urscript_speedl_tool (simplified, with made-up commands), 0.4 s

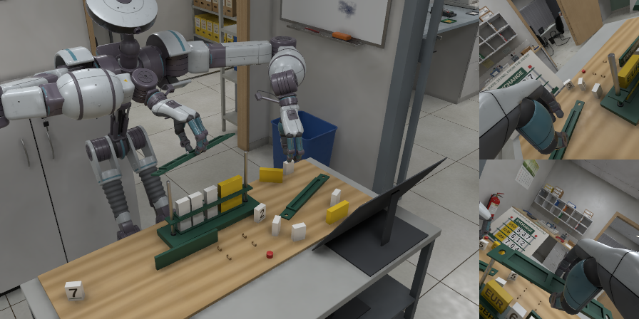R -141 677 1222, 29 92 -25, 71 -39 -58, 35, tips 21 29 153, 30 85 154, 6 85 154. L 171 805 1404, 1 100 0, -29 0 96, 31, tips 21 -32 153, 30 -83 155, 6 -84 155. Base. Camera 988, 0 51 86, 100 0 0

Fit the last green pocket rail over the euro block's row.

right: speedl(in_tool([0.076, -0.013, 0.070, -0.08, -0.13, 0.39]), a=5)
right: rq_move(210)
right: set_thumb([0.000, 0.000, 0.000])
right: set_index([0.000, 0.000, 0.000])
right: set_middle([0.000, 0.000, 0.000])
left: speedl(in_tool([0.000, 0.000, 0.000, 0.00, 0.00, 0.00]), a=5)
left: rq_move(188)
left: set_thumb([0.000, 0.000, 0.000])
left: set_index([0.000, 0.000, 0.000])
left: set_middle([0.000, 0.000, 0.000])
set_base([0.000, 0.000, 0.000])
